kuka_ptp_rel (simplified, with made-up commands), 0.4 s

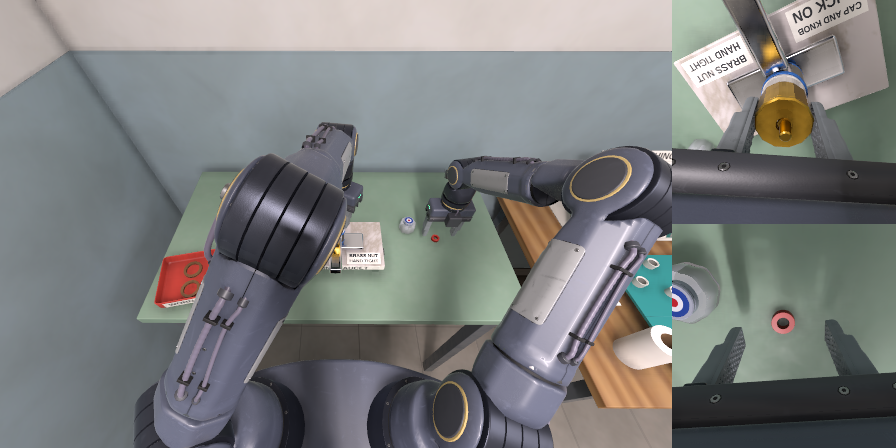R joints 16 42 9 86 -32 53 10, 527 -303 41, 0 0 -100, 0 -100 0, 73. L joints -60 54 -52 83 23 67 160, 483 -3 156, 0 0 -100, 48 88 0, 45. Torso joints 504. Base. Head 0 52. Camera 48 -2 691, 61 0 -79, 0 -100 0

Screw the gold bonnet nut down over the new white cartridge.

L: PTP_REL {A1 0.39, A2 0.65, A3 0.43, A4 0.68, A5 0.43, A6 -1.32, A7 -0.33}
L: GRIP(35.3)
